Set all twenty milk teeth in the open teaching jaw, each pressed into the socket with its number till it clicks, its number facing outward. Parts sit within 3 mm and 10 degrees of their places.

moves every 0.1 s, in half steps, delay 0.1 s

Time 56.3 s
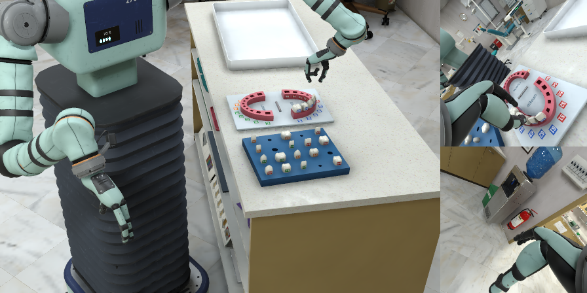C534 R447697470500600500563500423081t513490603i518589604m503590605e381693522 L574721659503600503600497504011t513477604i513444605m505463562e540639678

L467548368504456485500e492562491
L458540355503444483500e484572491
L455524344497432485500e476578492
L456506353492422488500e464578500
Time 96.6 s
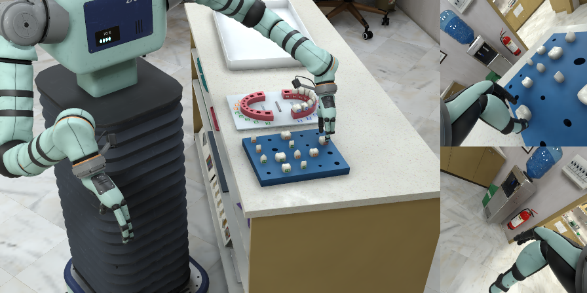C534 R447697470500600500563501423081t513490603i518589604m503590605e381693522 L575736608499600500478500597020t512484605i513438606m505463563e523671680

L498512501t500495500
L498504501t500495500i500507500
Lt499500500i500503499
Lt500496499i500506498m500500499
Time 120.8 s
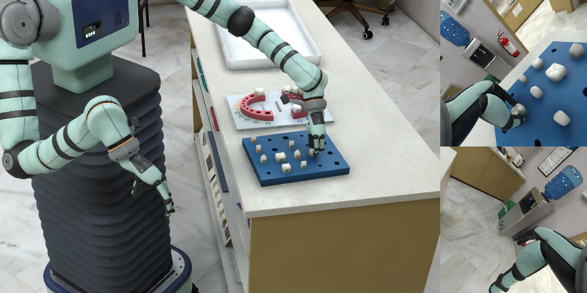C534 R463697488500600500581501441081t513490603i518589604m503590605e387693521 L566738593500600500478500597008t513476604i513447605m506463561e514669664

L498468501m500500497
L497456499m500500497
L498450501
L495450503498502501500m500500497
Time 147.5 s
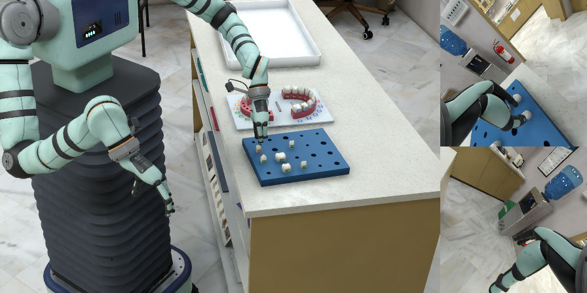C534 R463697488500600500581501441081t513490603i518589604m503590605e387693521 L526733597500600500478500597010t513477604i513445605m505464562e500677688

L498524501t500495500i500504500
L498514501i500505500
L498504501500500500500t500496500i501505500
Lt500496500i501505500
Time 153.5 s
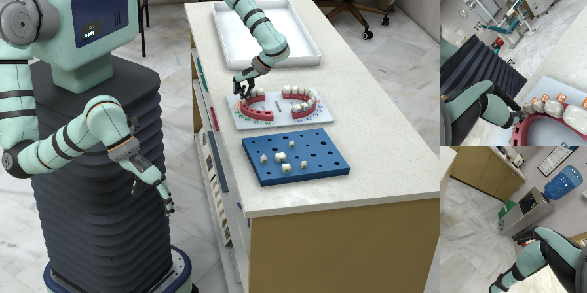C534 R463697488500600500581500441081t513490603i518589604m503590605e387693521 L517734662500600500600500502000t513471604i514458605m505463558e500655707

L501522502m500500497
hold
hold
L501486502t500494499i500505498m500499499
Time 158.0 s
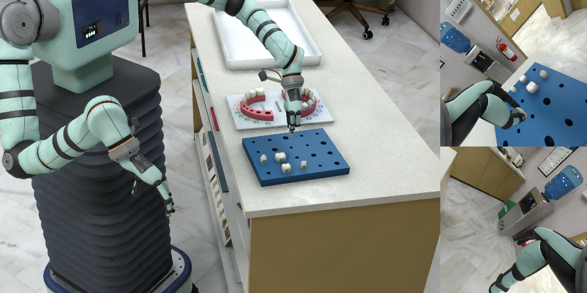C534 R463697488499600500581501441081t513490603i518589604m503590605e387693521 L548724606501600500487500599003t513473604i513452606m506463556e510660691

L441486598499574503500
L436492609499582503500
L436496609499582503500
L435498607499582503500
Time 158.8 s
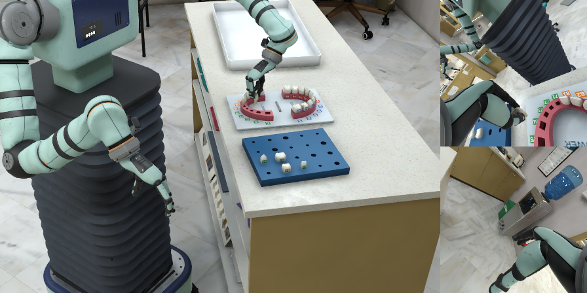C534 R463697488499600500581501441081t513490603i518589604m503590605e387693521 L523722650501600499584499554002t513473604i513452606m506463555e501647711

L471506546502536503500
L484510523502518503500
L494510506
hold
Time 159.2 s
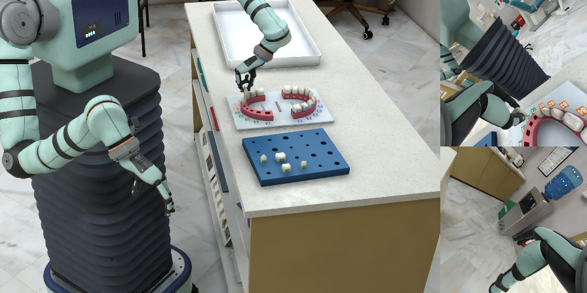C534 R463697488499600500581501441081t513490603i518589604m503590605e387693521 L518724658500600500594500534002t513473604i513452606m506463555e500647711

hold
hold
L494512502500494500500
L493528500499490498500
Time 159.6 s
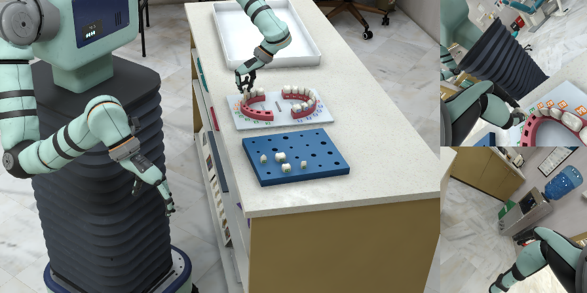C534 R463697488500600500581501441081t513490603i518589604m503590605e387693521 L518725658500600500594500534002t513473604i513452606m506463555e499648711

L494528499
L496524501502498499500
L498520501
L499518498t502495499i501505498m500499500
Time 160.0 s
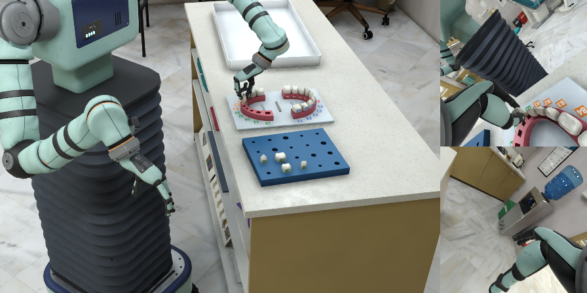C534 R463697488499600500581501441081t513490603i518589604m503590605e387693521 L517732658500600500593500538002t513473604i513452606m506463555e498653710

L497516499t500498500i500502500m500499500
L497514499t500501500i500499500m500501500
L497506499i500499500m500501500
Lt500502500i500498500
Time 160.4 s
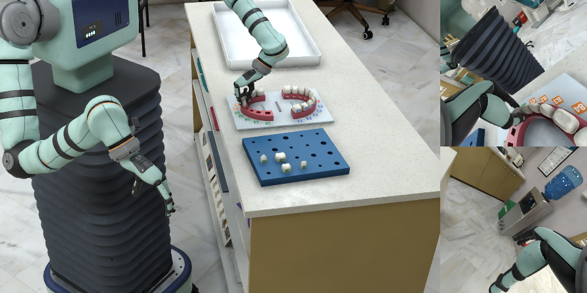C534 R463697488499600500581501441081t513490603i518589604m503590605e387693521 L518736658500600500593500538005t513475605i513451606m506463555e498655710

L498490501t500502500i500497500
L501482502t500499500i501504500m499500508
L501482502i501507500
L500488500
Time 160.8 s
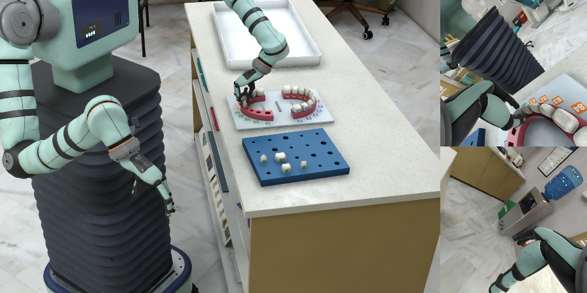C534 R463697488499600500581501441081t513490603i518589604m503590605e387693521 L518734658500600500593500538005t513476605i514451606m505464559e498653710

Lt500496499i500505498m500499502
Lt500492498i501507497m500499498
Lt500492498i501507497m501500497
hold
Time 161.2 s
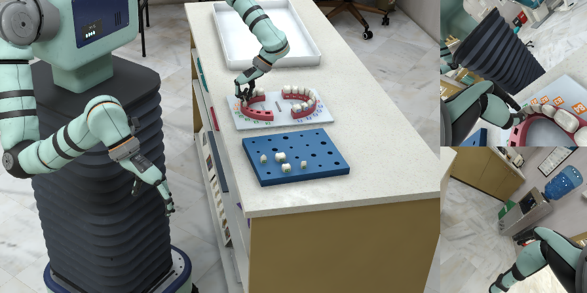C534 R463697488500600500581501441081t513490603i518589604m503590605e387693521 L518733658500600500593500538000t513471604i514457605m505463561e499653710

Lm500500497
L498498501
L498504501m500500497
L497510499
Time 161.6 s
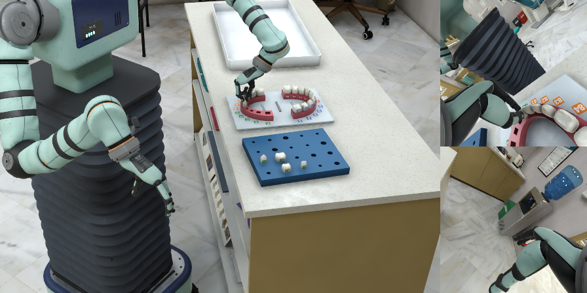C534 R463697488500600500581501441081t513490603i518589604m503590605e387693521 L518733658500600500592500538000t513470604i514457605m505463558e498653710

L498516501m500500497
L498522501
hold
hold
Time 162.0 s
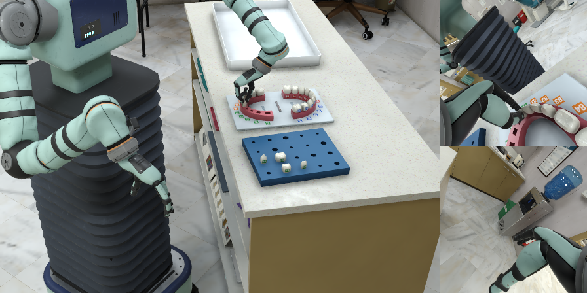C534 R463697488500600500581500441081t513490603i518589604m503590605e387693521 L517734658501600501592499538000t513471604i514457605m505463555e498655710

L502518503
hold
L501512502498500501500t500496500i500504499
L501484502t500499500i500502500
L503454498498498501500t500501500i500499500
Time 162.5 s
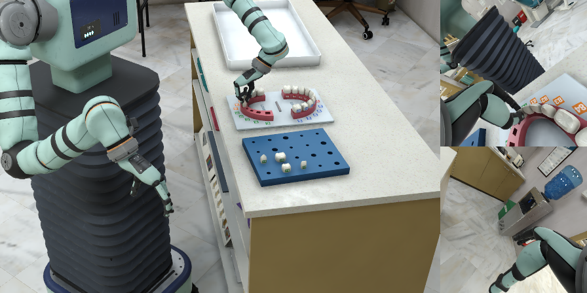C534 R463697488500600500581500441081t513490603i518589604m503590605e387693521 L518734658501600500592499538000t513471604i514457605m505463555e498653710

L512450478500488500500t500502500
L519464453501476502500t500507500i499490500m500500502
L532476423500462500500t500507501i499489501m500502503
L543484399500450500500t500504501i499490501m500502504
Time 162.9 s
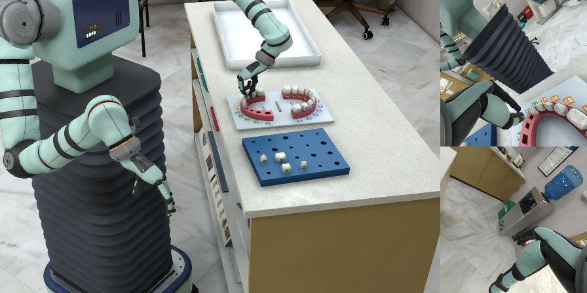C534 R464696488499600500581500441081t513490603i518589604m503590605e387693521 L522726651500600501587500550003t513474604i514453605m505463556e502651708

L550490392500446500500m500501503
L552494390499444498500
L549494390499444498500m500500502
L549494390498444497500m500500502
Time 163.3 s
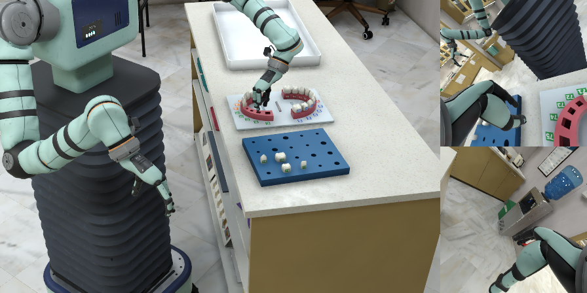C534 R464697488499600500581501441081t513490603i518589604m503590605e387693521 L533724627499600501559499581009t513477605i513445606m505465559e508659696

L549496390498444497500
L549498390499444498500m500499501
L550498392499446498500m500499501
L550498392498446497500
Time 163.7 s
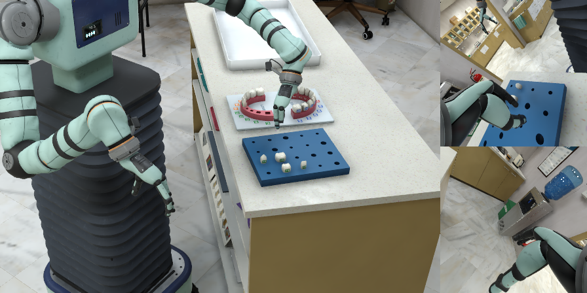C534 R463697488499600500581500441081t513490603i518589604m503590605e387693521 L544724603499600501521499598009t513477605i513445606m505465561e513664680

L545498399499448496500m500499501
L539498411499454496500
L528502435498466497500
L519508456498478497500
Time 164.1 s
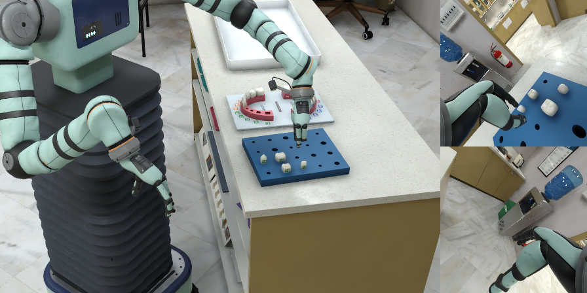C534 R463697488499600500581501441081t513490603i518589604m503590605e387693521 L554725581499600500485499599010t513477605i513445606m505464562e516666664

L509510477501488497500
L501510494
hold
L499500503499500498500
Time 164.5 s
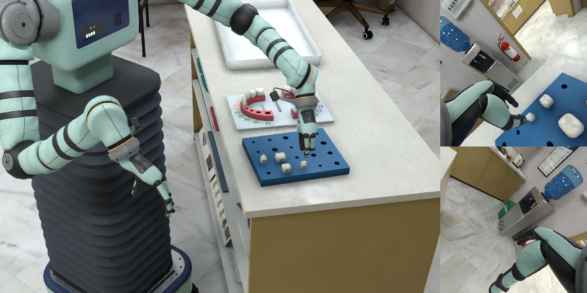C534 R463697488500600500581501441081t513490603i518589604m503590605e387693521 L556727577500600501478499597010t513477605i513445606m505464562e516667661

hold
hold
L497516502
L497534502
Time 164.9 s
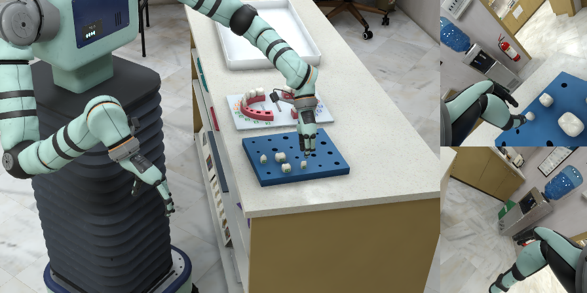C534 R463697488500600500581501441081t513490603i518589604m503590605e387693521 L557728577500600500478500597010t513477605i513445606m505464562e515668660

L498538501
L500534500t500496500i500504500
L497524499t500494500i500506500
L498512501t500494500i500506500
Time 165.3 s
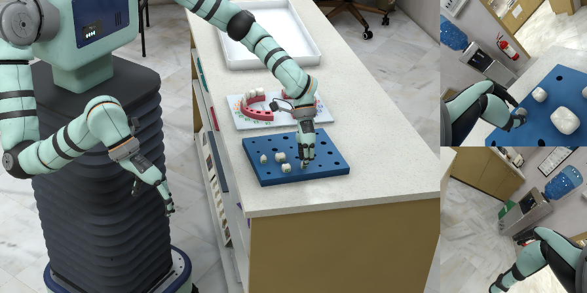C534 R463697488500600500581501441081t513490603i518589604m503590605e387693521 L557737577500600500478500597007t513475605i513447606m505464562e513671657

L498504501t500494500i501507500
Lt500497499i501504499
Lt500494498i501507497m500500499
Lt501493497i501508496m500500497
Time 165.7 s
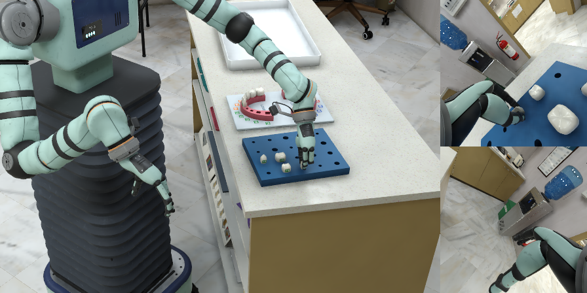C534 R463697488500600500581500441081t513490603i518589604m503590605e387693521 L556738577500600500478500597003t513472605i513450606m505463562e513672657

L498490501t501491497i501509497
L498480501m500500497
L498468501m500500497
L497456502
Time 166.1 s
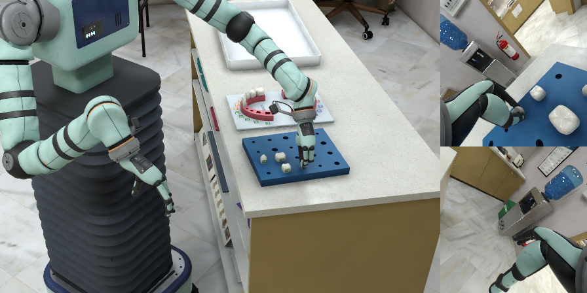C534 R463697488500600500581501441081t513490603i518589604m503590605e387693521 L556736577500600500478500597002t513472604i513451606m505463559e514670658

L498450501
L496450505m500500497
L486458526500510500500
L472470555500524500500
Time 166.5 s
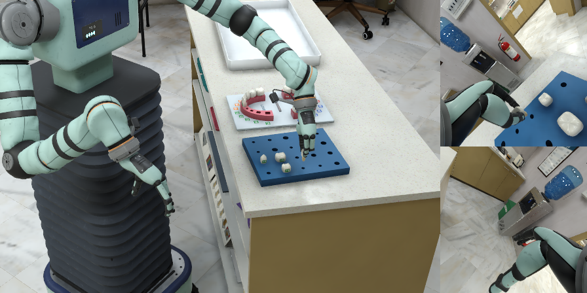C534 R463697488500600500581501441081t513490603i518589604m503590605e387693521 L556726579501600500479500598002t513472604i513451606m505463556e516666665

L458478588498536501500
L446484613499546503500
L441492624501552502500
L440496625501554502500
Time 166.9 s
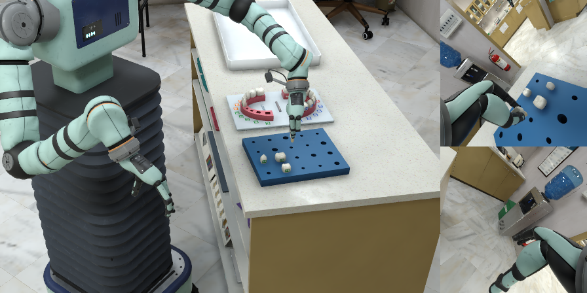C534 R463697488500600500581501441081t513490603i518589604m503590605e387693521 L546722599501600500508500600002t513472604i513451606m506463555e512662686

L439498624499552503500
L440500622499552503500
L441500624502552503500
L440500622502552503500
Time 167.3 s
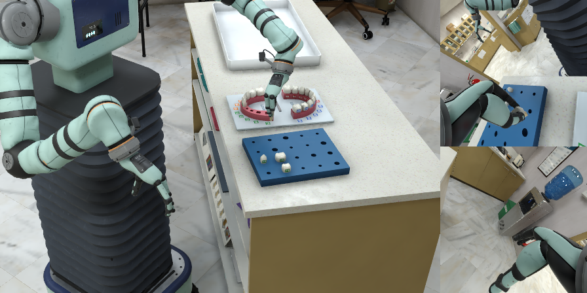C534 R463697488500600500581501441081t513490603i518589604m503590605e387693521 L533722626501600500546500589002t513472604i513451606m506463555e504654704

L444500613499548503500
L452500600501542502500
L462504576501532502500
L474508551501522502500
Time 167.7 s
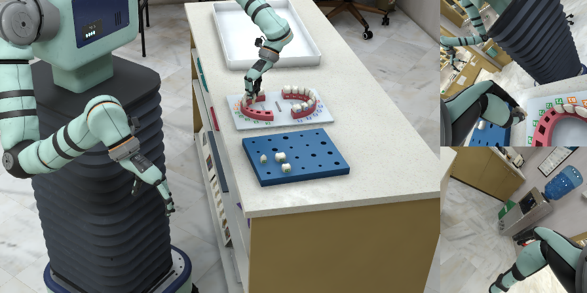C534 R463697488500600500581500441081t513490603i518589604m503590605e387693521 L522722650501600499573500569002t513472604i513451606m506463555e498647713

L486510526501512502500
L494510506
hold
hold
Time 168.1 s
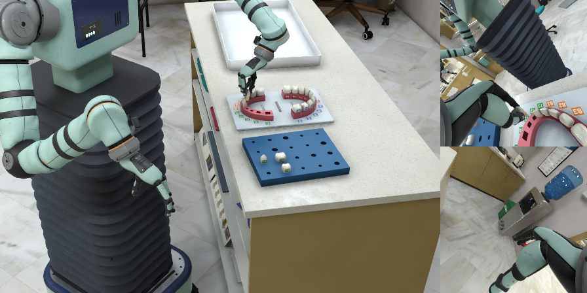C534 R464697488499600500581501441081t513490603i518589604m503590605e387693521 L520725654500600499577500563002t513472604i513451606m506463555e497647714

hold
L498512501501494502500
L498526501501490502500
L497528499502492499500
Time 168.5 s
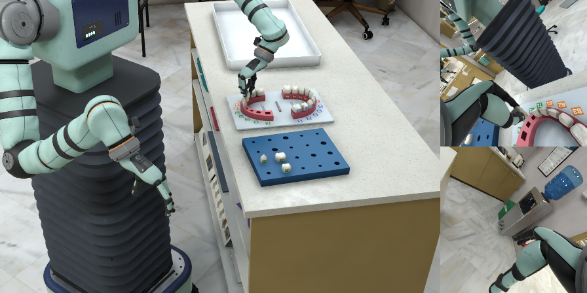C534 R463697488500600500581500441081t513490603i518589604m503590605e387693521 L520727655499600500576501565002t513472604i513451606m506463555e496650714

L497524499
L497520499499500498500
L498518501t501494498i501507498
L498516501t500498500i500502500
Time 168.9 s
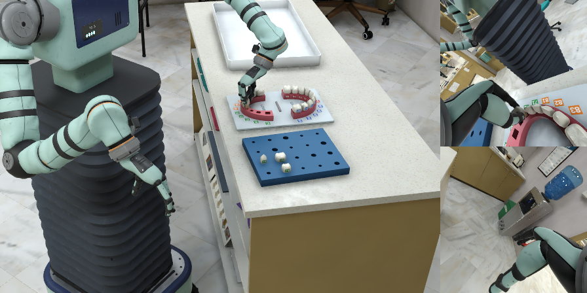C534 R463697488499600500581501441081t513490603i518589604m503590605e387693521 L520733655500600500574500567002t513472604i513451606m506463555e496654713

L497514499t500501500i500499500
L497506499t500501500i500499500
Lt500502500i500498500
L498490501t500502500i500497500
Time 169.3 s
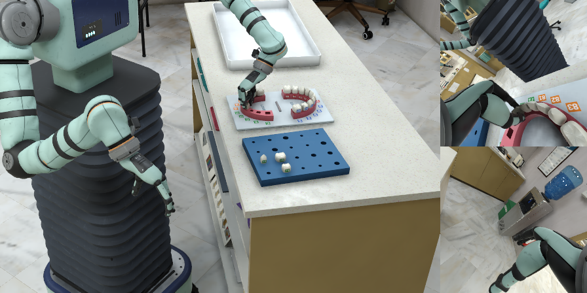C534 R463697488499600500581501441081t513490603i518589604m503590605e387693521 L520736655500600500574500567004t513473605i513450606m506463555e495655712

L498482501t500499500i500505500m500500508
L497482499i501508500
L497486499i501509499
Lt500496499i501506498
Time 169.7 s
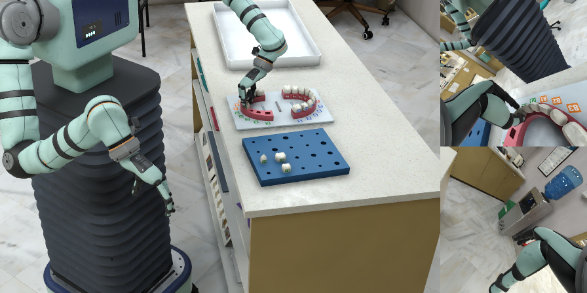C534 R463697488499600500581501441081t513490603i518589604m503590605e387693521 L520733655500600500574500567002t513473605i513453607m506464561e496653713

Lt500492498i501508497m500500498
Lt501492498i501507497
Lt501492498i501507497m500500497
Lm500500497
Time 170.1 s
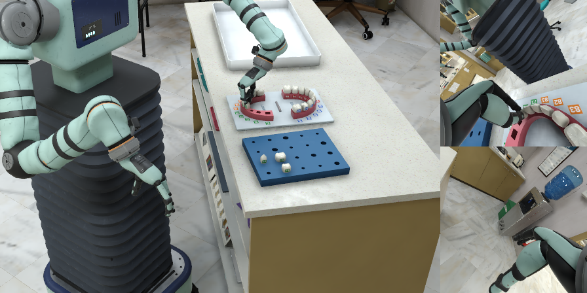C534 R463697488500600500581501441081t513490603i518589604m503590605e387693521 L520733654500600500574500567000t513470604i514458605m506463560e496653713

L501500502
L501506502m500500497
L498512501
L499518503
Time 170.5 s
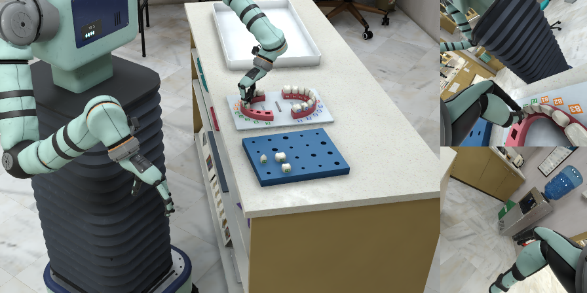C534 R463697488500600500581500441081t513490603i518589604m503590605e387693521 L520733654500600500574500567000t513470604i514459605m506463557e496654712

L499524503i501505498m500500498
L501522504
hold
hold
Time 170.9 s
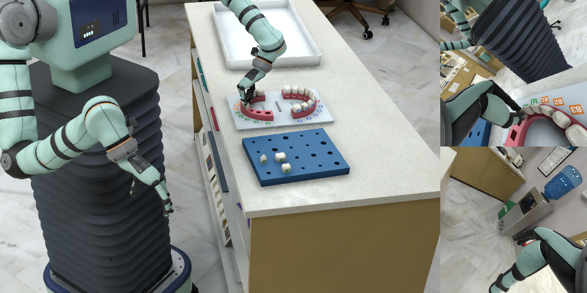C534 R463697488500600500581500441081t513490603i518589604m503590605e387693521 L520734654501600500574499567000t513471604i514459605m506463555e496655712

L502488506t501493499i501504499
L503458501501498502500t500498500i500501500
L505454472498488501500t500502500i500499500
L506466441498474501500t500508501i499492502m500500503
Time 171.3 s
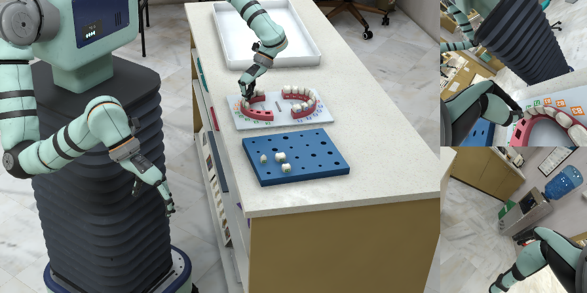C534 R464697488499600500581501441081t513490603i518589604m503590605e387693521 L521728652500600500571500570000t513469604i515460605m506463555e497650713

L508478405500458500500t500512500i498485501m500500505
L511484377500446500500t500512500i498483501m500500505
L515490365499442498500t500508500m500500504
L516496363499440498500t500502500
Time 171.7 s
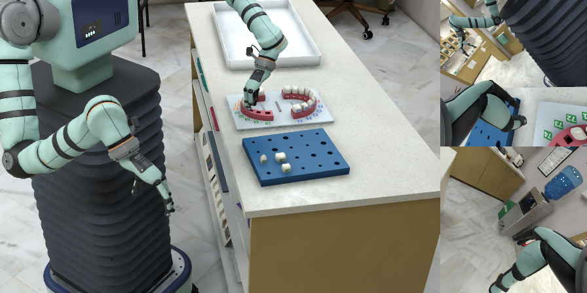C534 R463697488500600500581500441081t513490603i518589604m503590605e387693521 L524725627500600501541499591014t513482604i513446606m506463560e502656705

L515496365499440498500t500498500m500500502
L513494366499442498500t500496500
L511494374496446498500
L512496388496450498500
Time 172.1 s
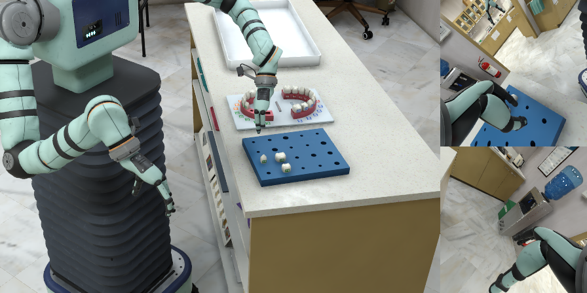C534 R464697488499600500581501441081t513490603i518589604m503590605e387693521 L528725598499600501498499600013t513479605i513443606m506463562e508666689

L508502415499462498500
L504506445501474497500
L501510473
L500510493499496498500
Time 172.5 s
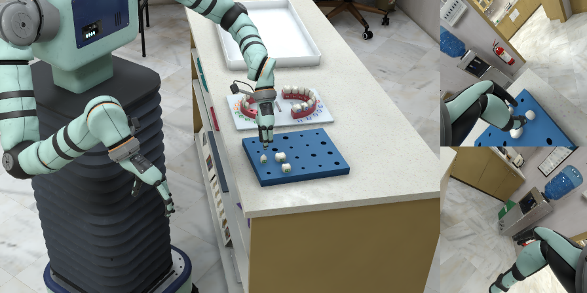C534 R463697488500600500581501441081t513490603i518589604m503590605e387693521 L529727584499600501478499598012t513478605i513443606m506463562e508673678

hold
L498500501499500498500
hold
L498498501
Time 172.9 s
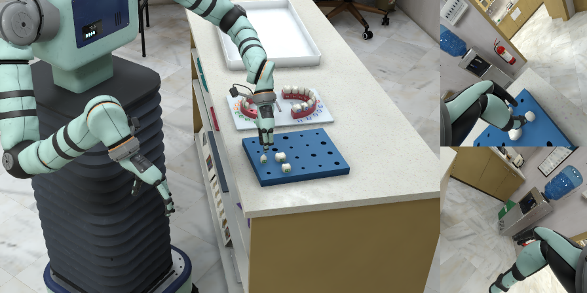C534 R463697488500600500581501441081t513490603i518589604m503590605e387693521 L529728584500600500478500597012t513478605i513443606m506463562e508673677

hold
hold
hold
L499498503
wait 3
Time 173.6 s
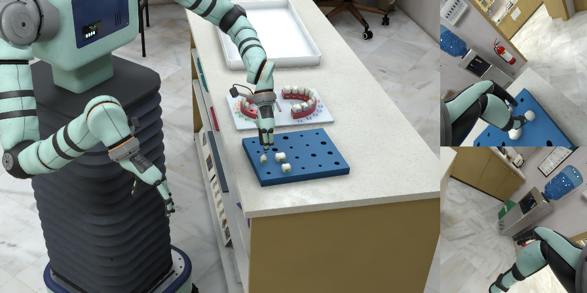C534 R463697488500600500581501441081t513490603i518589604m503590605e387693521 L529728585500600500478500597012t513478605i513443606m506463562e508673678

L498514501
L497532499
L497538499
L498534501t500497500i500504500
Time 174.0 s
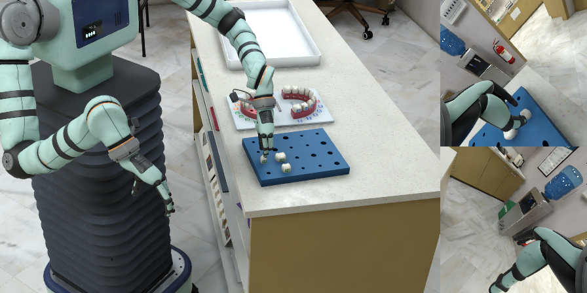C534 R463697488500600500581501441081t513490603i518589604m503590605e387693521 L529734584500600500478500597012t513478605i513443606m506463562e506676676

L498524501t500495500i500506500
L498514501i500506500
Lt500495500i501506500
Lt500497500i500503500
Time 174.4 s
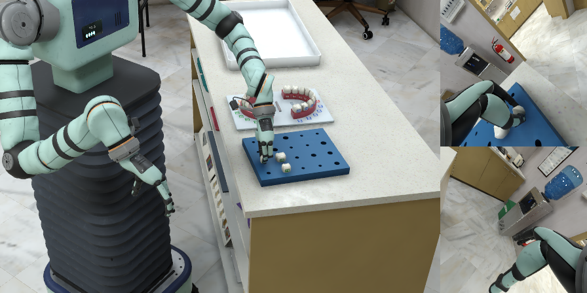C534 R463697488500600500581501441081t513490603i518589604m503590605e387693521 L529738584500600500478500597006t513474605i513448606m506463562e505678676

L498498501t501496499i501505498
L498498501t501493498i501508497m500500497
L498490501
L498480501t500492498i501509498
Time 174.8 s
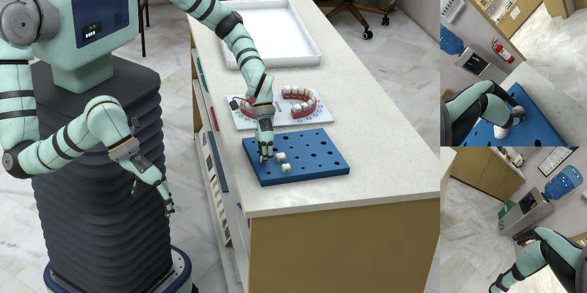C534 R463697488500600500581501441081t513490603i518589604m503590605e387693521 L529738585500600500478500597004t513473605i513449605m506463560e505677676

L498468501m500500497
L498458501
L498450501
L499450506500502500500t501492498m500500497
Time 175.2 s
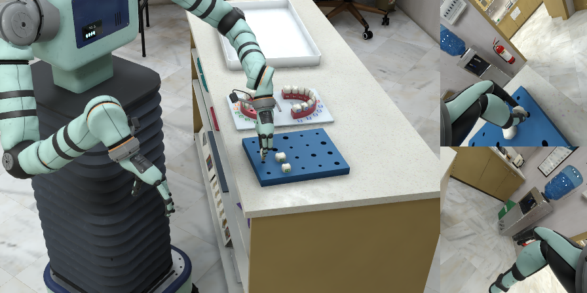C534 R463697488500600500581501441081t513490603i518589604m503590605e387693521 L529729585500600500477500597004t512474605i513450606m506463557e507674678

L497460528500510500500
L493472558500520500500e501466552
L491480593500532500500e495452575
L490486620499542503500e490436589
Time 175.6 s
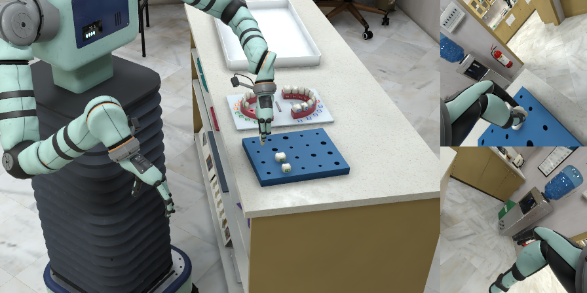C534 R463697488500600500581501441081t513490603i518589604m503590605e387693521 L528723597501600500492500600004t513474605i513450606m506463555e508666689

L489492630499544503500e481434586
L489496630500546500500e473444574
L488498629500546500500
L490500628501544502500
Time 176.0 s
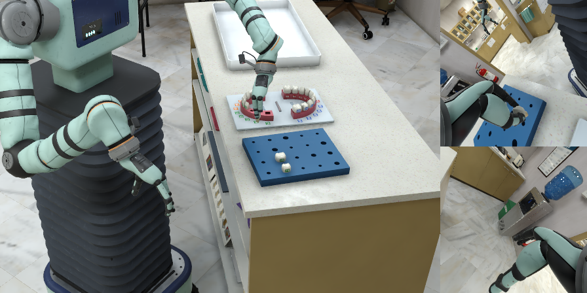C534 R463697488500600500581501441081t513490603i518589604m503590605e387693521 L526722625501600500526500596004t513474605i513450606m506463555e502652707

L490500618501542502500
L490498606501538502500
L492502580501528502500
L494508555501520502500
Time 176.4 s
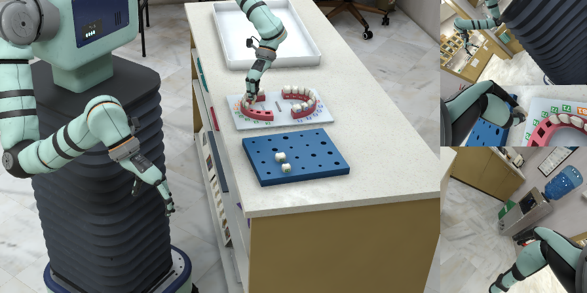C534 R463697488500600500581501441081t513490603i518589604m503590605e387693521 L524722648500600499551500586004t513474605i513450606m506463555e496645715

L496510529
L498508508
L498504501
hold
